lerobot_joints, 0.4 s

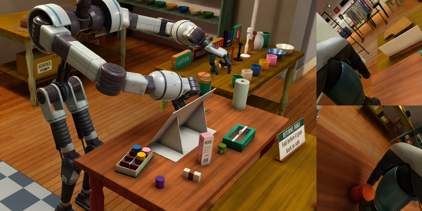R joints 96 8 -99 77 123 -64 -110, 587 242 47, 9 32 -94, -94 35 3, 20, tips 22 30 153, 23 86 155, 9 54 93. L joints 43 73 -22 121 32 -67 50, 690 471 253, 30 17 -94, -93 -16 -32, 29, tips 21 -24 153, 22 -92 155, 9 -54 93. Torso joints 509. Base. Camera 1599 -1420 1039, -52 73 -44, 80 60 6
{"right_j1.pos": 95.9, "right_j2.pos": 8.2, "right_j3.pos": -98.7, "right_j4.pos": 77.2, "right_j5.pos": 122.9, "right_j6.pos": -64.1, "right_j7.pos": -109.5, "right_grip.pos": 17, "right_thumb_x.pos": 21.6, "right_thumb_y.pos": 29.7, "right_thumb_z.pos": 153.1, "right_index_x.pos": 23.0, "right_index_y.pos": 85.8, "right_index_z.pos": 155.0, "right_middle_x.pos": 8.7, "right_middle_y.pos": 54.3, "right_middle_z.pos": 92.8, "left_j1.pos": 42.8, "left_j2.pos": 73.0, "left_j3.pos": -21.5, "left_j4.pos": 120.7, "left_j5.pos": 32.4, "left_j6.pos": -66.6, "left_j7.pos": 50.2, "left_grip.pos": 24, "left_thumb_x.pos": 21.2, "left_thumb_y.pos": -24.2, "left_thumb_z.pos": 153.4, "left_index_x.pos": 21.6, "left_index_y.pos": -92.2, "left_index_z.pos": 154.7, "left_middle_x.pos": 8.8, "left_middle_y.pos": -54.3, "left_middle_z.pos": 93.1, "t1.pos": 509.0, "forward.pos": 0.0, "left.pos": 0.0, "turn_left.pos": 0.0}

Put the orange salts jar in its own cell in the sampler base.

{"right_j1.pos": 95.9, "right_j2.pos": 8.2, "right_j3.pos": -98.7, "right_j4.pos": 77.2, "right_j5.pos": 122.9, "right_j6.pos": -64.1, "right_j7.pos": -109.5, "right_grip.pos": 3, "right_thumb_x.pos": 22.5, "right_thumb_y.pos": 41.1, "right_thumb_z.pos": 151.0, "right_index_x.pos": 23.9, "right_index_y.pos": 74.0, "right_index_z.pos": 152.9, "right_middle_x.pos": 8.7, "right_middle_y.pos": 54.3, "right_middle_z.pos": 88.8, "left_j1.pos": 42.8, "left_j2.pos": 73.0, "left_j3.pos": -21.5, "left_j4.pos": 120.7, "left_j5.pos": 32.4, "left_j6.pos": -66.6, "left_j7.pos": 50.2, "left_grip.pos": 24, "left_thumb_x.pos": 21.2, "left_thumb_y.pos": -24.0, "left_thumb_z.pos": 153.5, "left_index_x.pos": 21.4, "left_index_y.pos": -92.1, "left_index_z.pos": 154.7, "left_middle_x.pos": 8.5, "left_middle_y.pos": -54.6, "left_middle_z.pos": 92.7, "t1.pos": 509.0, "forward.pos": 0.1, "left.pos": -0.1, "turn_left.pos": 0.0}
